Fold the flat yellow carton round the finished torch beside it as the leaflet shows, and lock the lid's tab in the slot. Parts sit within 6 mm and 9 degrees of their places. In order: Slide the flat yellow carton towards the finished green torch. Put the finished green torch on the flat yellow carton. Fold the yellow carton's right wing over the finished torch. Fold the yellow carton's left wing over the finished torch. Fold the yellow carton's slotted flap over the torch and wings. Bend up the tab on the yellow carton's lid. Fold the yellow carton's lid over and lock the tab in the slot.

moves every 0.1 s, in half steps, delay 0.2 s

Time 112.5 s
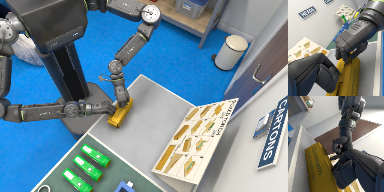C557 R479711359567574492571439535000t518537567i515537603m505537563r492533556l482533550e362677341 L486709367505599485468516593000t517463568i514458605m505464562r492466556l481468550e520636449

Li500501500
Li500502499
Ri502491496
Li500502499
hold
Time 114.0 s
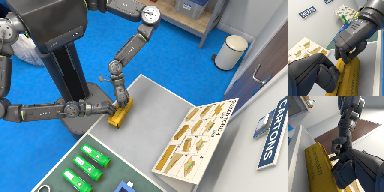C557 R479711359567574492571439535000t518537567i515537603m505537563r492533556l482533550e362677341 L486709367505599484468517593000t517463568i514458605m505464562r492466556l481468550e520637448

L501516502i501507497
Li500503499
Li502508497
Li502509496
Li502510496
R499512496 Li501508497
R495500496502502503500 Li501511495
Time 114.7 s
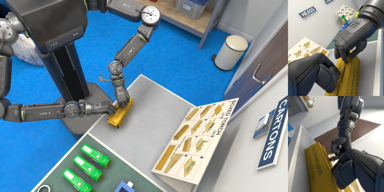C557 R479711359567574492571439535000t518537567i515537603m505537563r492533556l482533550e362677341 L487710367506598484468517593000t517463568i516460604m505464562r492466556l481468550e520638449

R491486494505502504500 L500512503
R487480482514506510500 Li502512494
R488480469523512516500 L501510504i502509496
R491486460532516521500i499504502
R492492454536518524500i498508504 Li501505497
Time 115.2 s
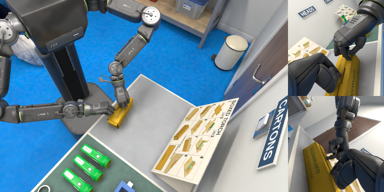C557 R477709356563578495575441528000t518537567i517529599m505537563r492533556l482533550e361673338 L487710366505599484468517593000t517463568i516467602m505464562r492466556l481468550e520638449

R493494451538518522500i498508504 L501508504i502506496
R493496449538518522500i499507503 Li501505497
R493498451536516524500 Li500501499
R494502453535516522500
R494516463527514518500 Li500499501
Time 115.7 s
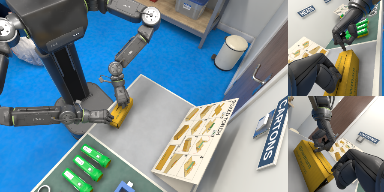C557 R476708347551586509586449505000t518537567i515539604m505537563r492533556l482533550e362663332 L486711367505599485468516593000t517463568i517471599m505464562r492466556l481468550e520638448

R496532473518510512500 Li500500501
R499540491
R502536503
R505526514
R508514519 Li500499501
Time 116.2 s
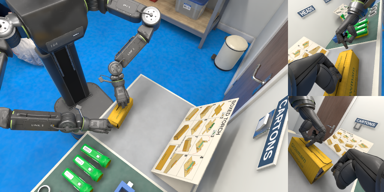C557 R475713341543588519590458490000t518537567i515539604m505537563r492533556l482533550e367654329 L486711367505599485468516593000t517464568i517471600m505464562r492466556l481468550e520638449

R509504520 Li499498501
R508502521 Li499496502
R505500514 Li498494502
Li498494502
L504506499i498494502
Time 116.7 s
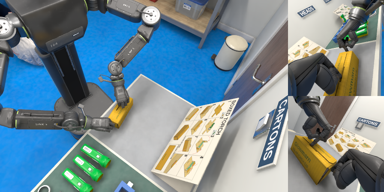C557 R476716345543588519590458491000t518537567i515539604m505537563r492533556l482533550e368660331 L486710367505599485468516593000t517465568i516468601m505464562r492466556l481468550e520638449

Ri499502501 Li498493502
Li497492502
R500498500 L504504499i497492503
R494494492 L506488501i497491503
R487488482497500500500 L507470507500502500500i497490503
R472476481490502497500 L513456530497510500500i497493502e517464545
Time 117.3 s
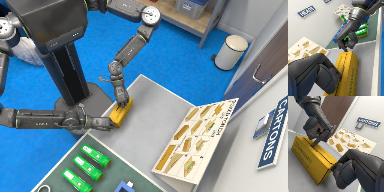C557 R476716345543588519590458491000t518537567i514540605m505537563r492533556l482533550e368660331 L486710367505599485468516593000t517465568i516467602m505464562r492466556l481468550e520638449

R458462488481502494500i500499500 L520452559497518500500i499498501e524458576
R444450497471504491500 L526454587496528498500e525458612
R437442500465506488500 L532458602494532499500e518462634
R437438500462506488500 L536462607494534499500i500501500e510470654
R438440499464506486500 L535464602494532499500e496484652
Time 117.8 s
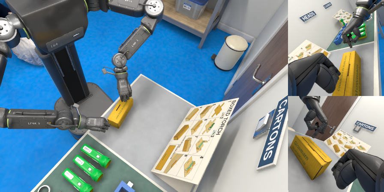C557 R469709341546588508589454494000t518537567i514540605m505537563r492533556l482533550e355660332 L490702377504598483479518596000t517463568i514459605m505464562r492466556l481468550e524630466

R457458501473504490500 L524476573497524500500e491496609
hold
hold
R500500497
hold
